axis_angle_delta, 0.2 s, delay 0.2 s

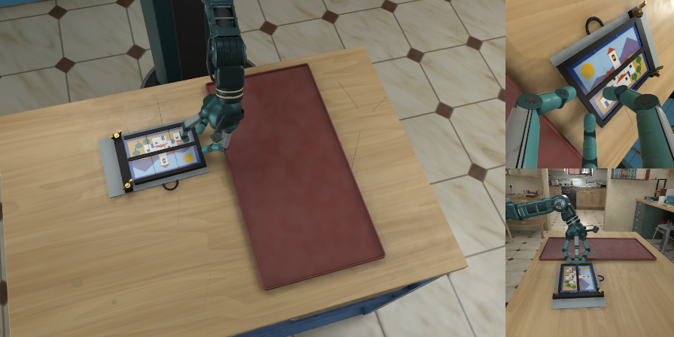R 413 -263 35, -17 -51 -84, -95 -13 27, 44, tips 0 -31 153, 26 15 153, -25 15 151. Base. Camera 907 -517 1028, -32 29 -90, 58 81 5

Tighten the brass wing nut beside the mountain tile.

position: -0.4 -1.1 -0.3; rotation: -0.91 0.39 -0.14 0.6; gripper: 4.4; thumb: 0.0 0.2 -0.1; index: 0.0 0.0 0.0; middle: -0.2 0.2 0.3
base: 0.0 0.0 0.0
